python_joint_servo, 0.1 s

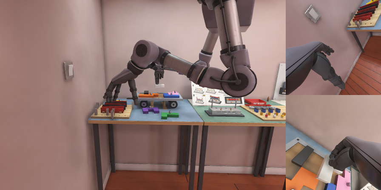R joints 10 8 86 -27 -80 67, 491 -427 172, 1 -3 -100, 40 -92 3, 5, tips 15 35 124, 21 56 125, 5 55 125, -12 43 56, -28 40 51. L joints -22 6 134 1 -76 0, 340 301 222, -1 9 -100, -100 4 2, 96, tips 15 12 123, 26 -105 124, 5 -106 125, -16 -106 122, -40 -102 103. Torso joints 649. Base. Camera -32 861 415, 44 -86 -24, -89 -45 0
right.servo_j([0.170, 0.146, 1.504, -0.479, -1.401, 1.172])
right.gripper.move(0.005)
right.move_thumb(0.015, 0.035, 0.124)
right.move_index(0.021, 0.056, 0.125)
right.move_middle(0.005, 0.055, 0.125)
right.move_ring(-0.012, 0.043, 0.056)
right.move_little(-0.028, 0.040, 0.051)
left.servo_j([-0.388, 0.112, 2.343, 0.010, -1.323, 0.003])
left.gripper.move(0.096)
left.move_thumb(0.015, 0.012, 0.123)
left.move_index(0.026, -0.105, 0.124)
left.move_middle(0.005, -0.106, 0.125)
left.move_ring(-0.016, -0.106, 0.122)
left.move_little(-0.040, -0.102, 0.103)
torso.move(0.649)
base.move(0.000, 0.000, 0.000)

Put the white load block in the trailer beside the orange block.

right.servo_j([0.282, 0.120, 1.306, -0.531, -1.322, 1.223])
right.gripper.move(0.000)
right.move_thumb(0.018, 0.055, 0.117)
right.move_index(0.020, 0.044, 0.121)
right.move_middle(0.005, 0.047, 0.121)
right.move_little(-0.027, 0.040, 0.051)
left.servo_j([-0.390, 0.113, 2.344, 0.012, -1.323, 0.005])
